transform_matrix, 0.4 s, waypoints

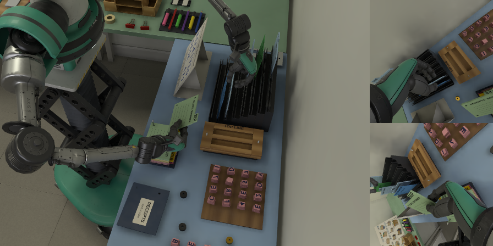R 418 -109 143, -6 99 -8, 56 -4 -83, 0, tips 15 37 124, 24 51 125, 6 52 125, -10 42 56, -22 41 52. L 563 50 233, -42 -3 -91, -91 -7 42, 15, tips 15 -32 125, 24 -62 125, 6 -61 125, -10 -41 65, -22 -39 59. Base. Camera 630 -882 1184, -15 59 -79, 97 25 0
right matrix: 0.827 0.559 -0.063 0.418 0.099 -0.035 0.994 -0.109 0.554 -0.828 -0.085 0.143; gripper: 0.000; thumb: 0.015 0.037 0.124; index: 0.024 0.051 0.125; middle: 0.006 0.052 0.125; ring: -0.010 0.042 0.056; little: -0.022 0.041 0.052
left matrix: 0.076 -0.907 -0.415 0.563 -0.997 -0.069 -0.032 0.050 0.000 0.416 -0.909 0.233; gripper: 0.015; thumb: 0.015 -0.032 0.125; index: 0.024 -0.062 0.125; middle: 0.006 -0.061 0.125; ring: -0.010 -0.041 0.065; little: -0.022 -0.039 0.059
base: 0.000 0.000 0.000

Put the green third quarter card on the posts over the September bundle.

right matrix: 0.992 0.117 -0.056 0.356 0.070 -0.119 0.990 -0.163 0.110 -0.986 -0.127 0.133; thumb: 0.016 0.048 0.120; index: 0.022 0.045 0.123; middle: 0.006 0.048 0.122; little: -0.021 0.041 0.052
left matrix: 0.065 -0.993 -0.102 0.614 -0.998 -0.065 -0.007 0.203 0.000 0.103 -0.995 0.243; middle: 0.006 -0.062 0.125; ring: -0.010 -0.040 0.066; little: -0.021 -0.039 0.059
